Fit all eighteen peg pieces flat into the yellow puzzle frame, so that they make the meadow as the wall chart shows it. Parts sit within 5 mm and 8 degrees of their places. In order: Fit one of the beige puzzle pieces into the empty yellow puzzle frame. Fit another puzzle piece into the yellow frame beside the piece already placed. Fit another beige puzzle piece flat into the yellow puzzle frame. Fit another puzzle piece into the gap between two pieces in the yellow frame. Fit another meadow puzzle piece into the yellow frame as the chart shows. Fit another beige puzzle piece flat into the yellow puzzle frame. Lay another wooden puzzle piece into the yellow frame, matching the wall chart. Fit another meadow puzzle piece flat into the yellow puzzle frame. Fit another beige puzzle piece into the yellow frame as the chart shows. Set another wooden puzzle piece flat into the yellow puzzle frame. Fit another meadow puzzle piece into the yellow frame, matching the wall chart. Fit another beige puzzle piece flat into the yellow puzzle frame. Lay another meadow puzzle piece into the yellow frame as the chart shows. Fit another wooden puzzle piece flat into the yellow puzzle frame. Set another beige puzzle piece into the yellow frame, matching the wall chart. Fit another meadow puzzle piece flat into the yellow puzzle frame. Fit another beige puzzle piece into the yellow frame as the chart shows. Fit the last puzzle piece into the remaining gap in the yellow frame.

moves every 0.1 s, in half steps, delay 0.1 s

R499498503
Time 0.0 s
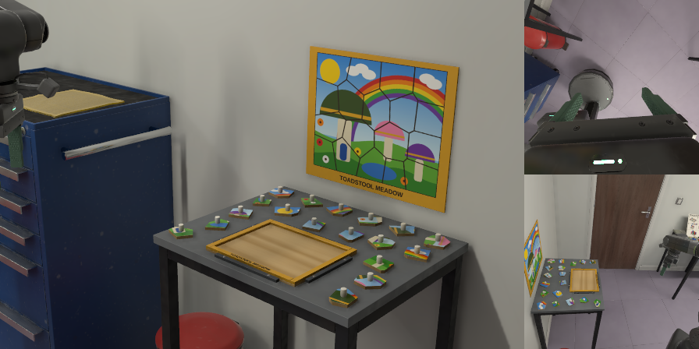C518 R393598538500600500501500400110e333498595

B501498501
B503494504
B507489509
B511483514
B514478518
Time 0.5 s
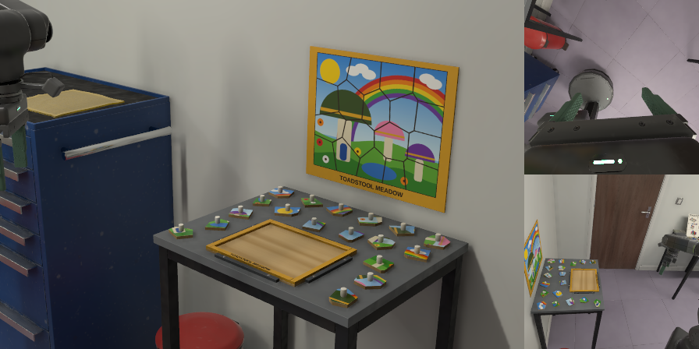C518 R396598537500600500502500400110e335498593

B517473522
B520468526
B523463530
B526459533
B529455536
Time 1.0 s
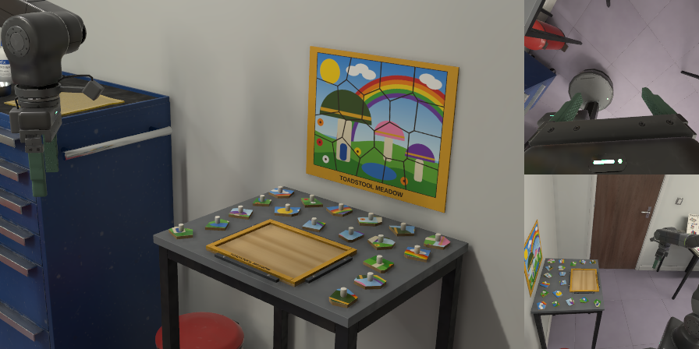C518 R417598530500600500513500401110e350498578

B532451539
B534448542
B536446545
R500500500 B537444546
B538442547
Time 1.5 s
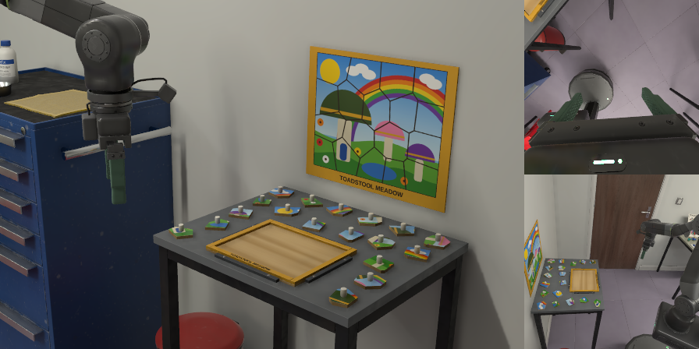C518 R449598523500600500529500404110e375498560

B539441549
B540440550
B540440549
B540440549
B539440549
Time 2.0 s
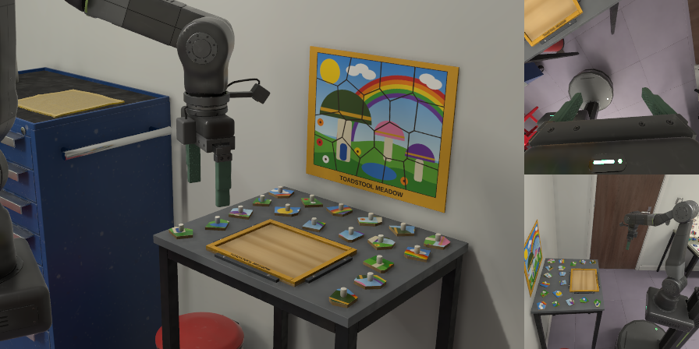C518 R482598522500600500545500411110e400498547

B538441548
B537444546
B536446544
B534448542
B532451540
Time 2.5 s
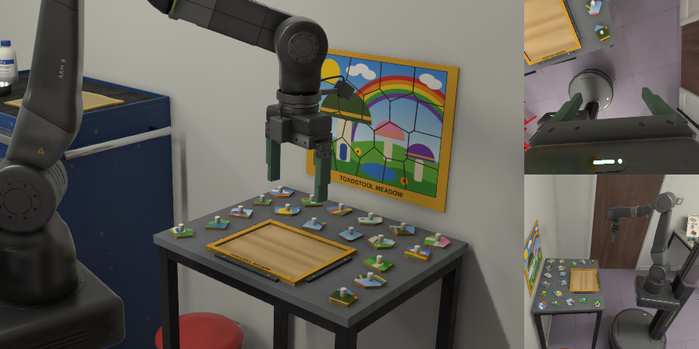C518 R517598527500600500560500420110e432498537

B529455537
B526459534
B524463530
B521467526
B517472522
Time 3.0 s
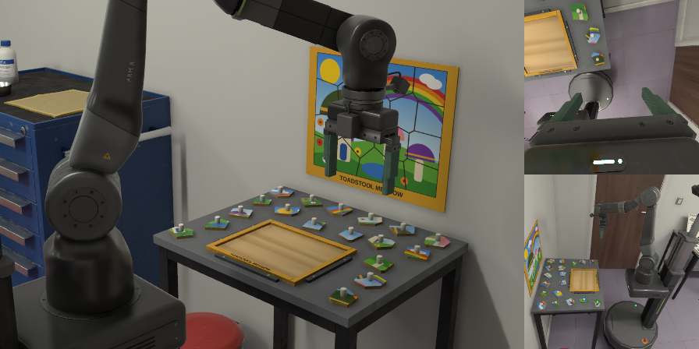C518 R542598534500600500570500429110e457498533

B514478518
B511483514
B507488510
B504494505
hold
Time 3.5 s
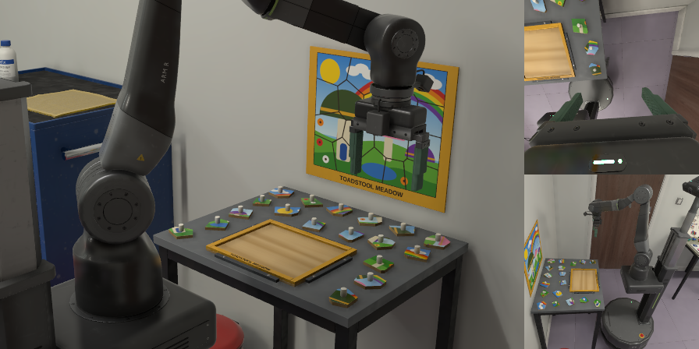C518 R552598539500600500574500433110e469498533

hold
hold
hold
hold
hold
R494506517500498500460
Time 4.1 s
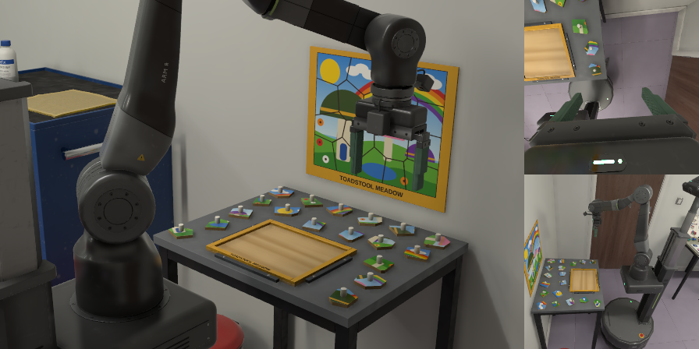C518 R552598539500600500574500433110e469498533

R487516539500496500460
R478530568500494500460
R473540591500492500500
R469546603500490500460
R468548605502490499460
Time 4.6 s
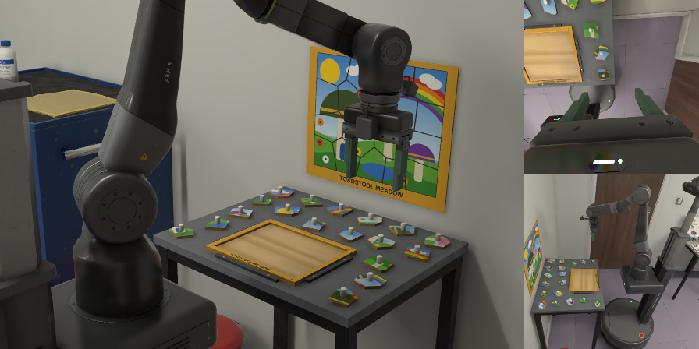C518 R547606555500600499577500437070e471499539

R468548605502490499463
R468546605502490499500
R468548605502490499500
R468548605500490500500
R468548605500490500500
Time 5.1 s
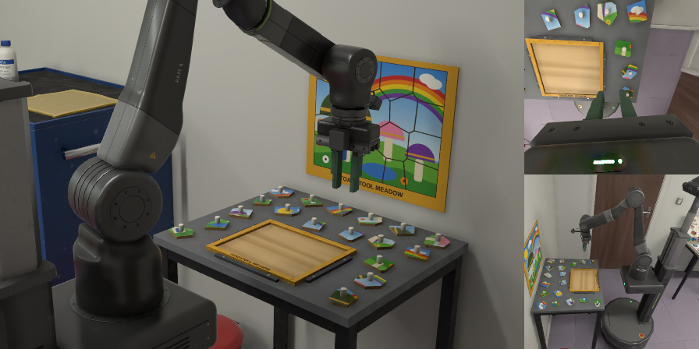C518 R539618581500600500583500444027e473502550

R471546606502490499500
R470546605502490499500
R468548605502490499500
R468548605503490501500
R471546606503490501500
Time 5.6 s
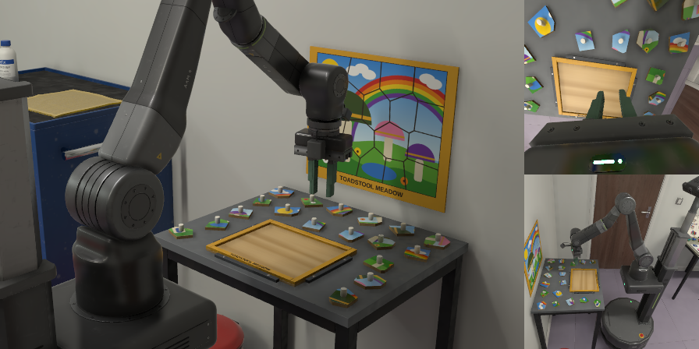C518 R531631610500600499588499452027e476510569

R470546605502490499500
R470548605502492499500
R470548605502490499500
R469546603502490499500
R473536595502492499500
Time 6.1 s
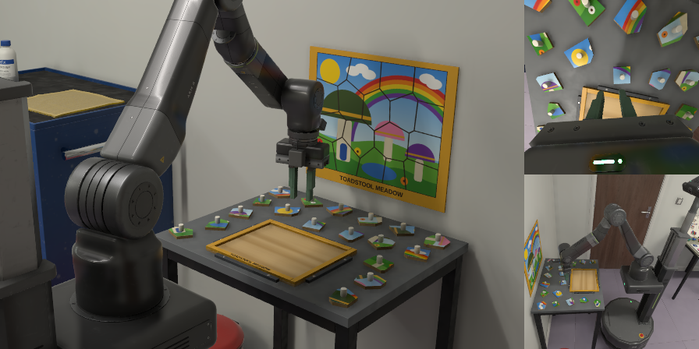C518 R522645639500600499592499460027e476523590

R478528585503492501500
R483524559503494501500
R489522534
R496512512500498500500
R501502502
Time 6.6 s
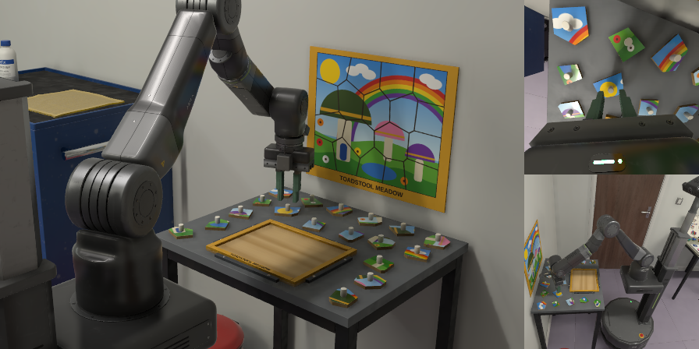C518 R516654658500600500594500465027e474534602

hold
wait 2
R499498498
R499496496
hold
hold
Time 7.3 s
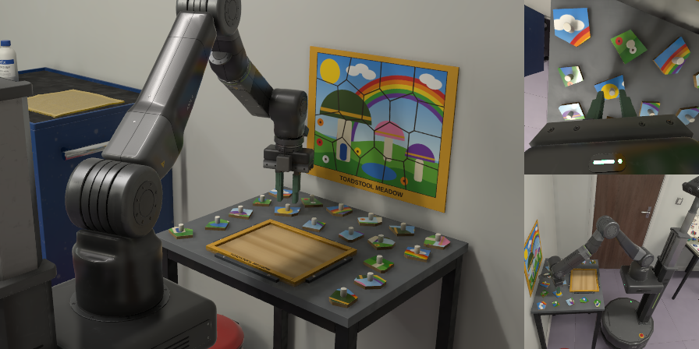C518 R516654659500600500594500466027e474535603

hold
R501510497
R501522496502500499500
R501522496
R499514498
R499508498
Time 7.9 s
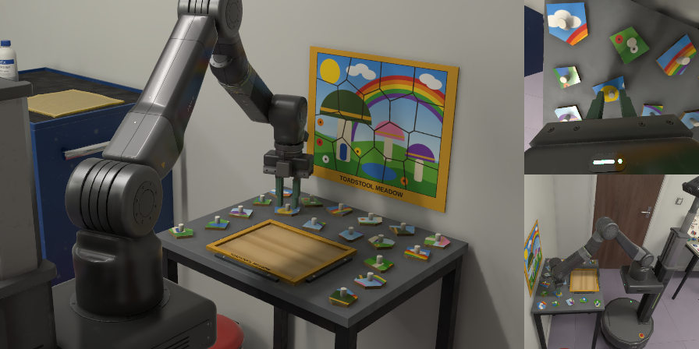C518 R516657658500600500594500466027e475536604

R499504498500500500473
hold
hold
hold
hold
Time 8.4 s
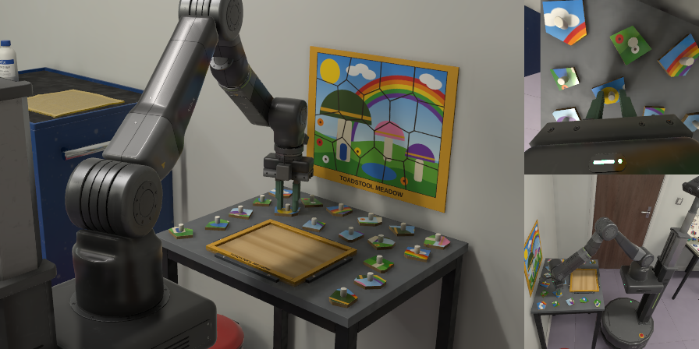C518 R516659658500600500594500466026e475537604

hold
R499496498
R499482498
R498466494500502500500
R494454479500512500500
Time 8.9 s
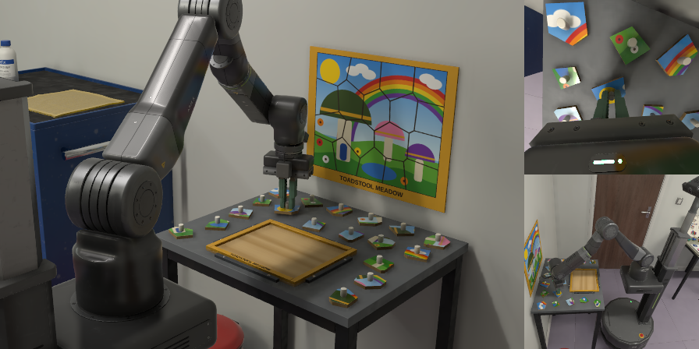C518 R516657658500600500594500466010e475536604

R489452457500526500500
R480466427500546500500
R471486402500562500500
R469498396500566500500
R473502408501560502500
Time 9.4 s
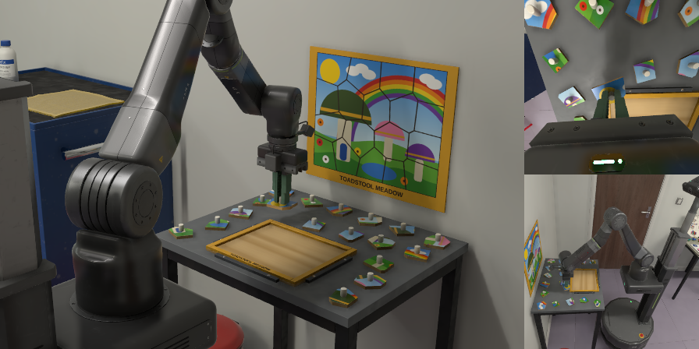C518 R511649641501600500574500432010e471523593

R480506433499544503500
R489512459498526501500
R495524481
R497532492500502500500
R499522498
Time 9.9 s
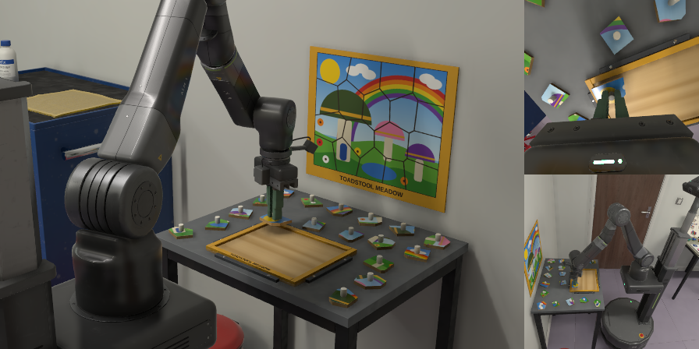C518 R508654628500600500551500414010e471520589

hold
hold
R497500499
R497504497
R499508496
R499510498
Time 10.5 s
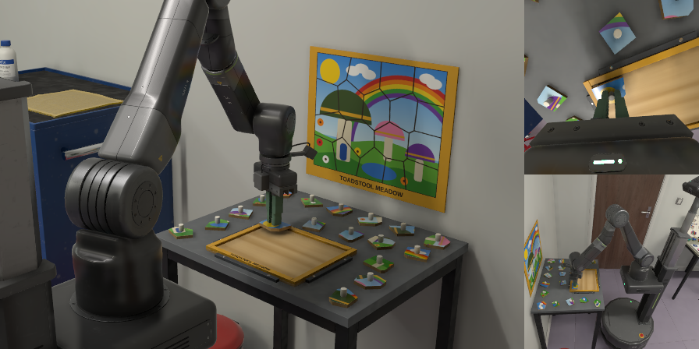C518 R507655628500600500551500414010e471521589

R501508502
R499504504
R498502501
R499502498500500500517
hold
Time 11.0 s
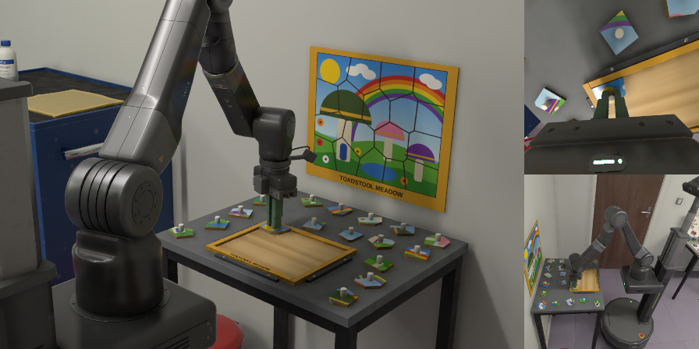C518 R507658628500600500551500414010e472522591

hold
hold
hold
hold
R499494498
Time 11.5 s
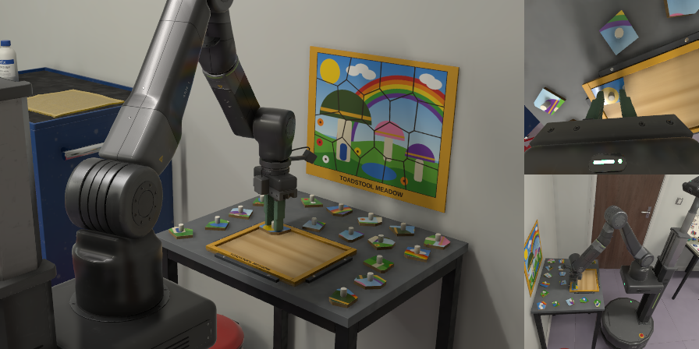C518 R508658628500600500551500414027e472522591

R499480498
R501466497
R516466498501500497500
R536474500501498497500
R564484500501496497500
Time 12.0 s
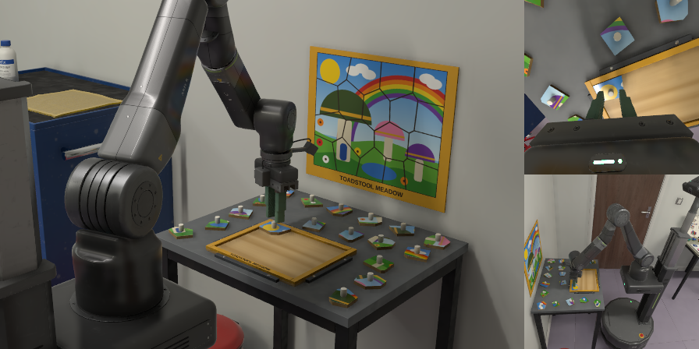C518 R510652628501600500552500414027e472519587

R589490499503494497500
R602492499504494494500
R603492501504494494500
R603494501502492495500
R604496500502492495500
